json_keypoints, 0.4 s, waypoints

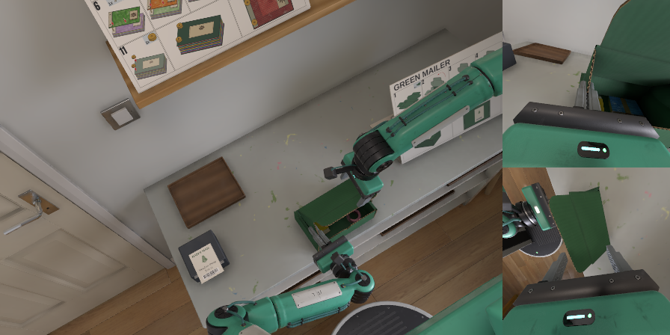R 493 -51 248, 9 9 -99, 99 -9 8, 78. L 496 70 87, 99 5 -15, 5 -100 2, 2. Base. Camera 181 282 1186, 48 -12 -87, -47 -87 -14
{"right": {"points": [482.8, -61.7, 366.8, 444.5, -46.8, 243.9, 541.9, -55.4, 251.6]}, "left": {"points": [377.2, 64.2, 104.9, 496.4, 59.1, 87.6, 495.2, 81.3, 87.2]}, "base": [0.0, 0.0, 0.000]}

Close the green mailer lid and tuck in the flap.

{"right": {"points": [502.4, -22.9, 352.4, 452.5, -24.2, 232.8, 550.5, -21.1, 232.1]}, "left": {"points": [378.0, 64.6, 104.4, 496.9, 61.0, 85.6, 495.7, 81.1, 85.3]}, "base": [0.0, 0.1, 0.000]}
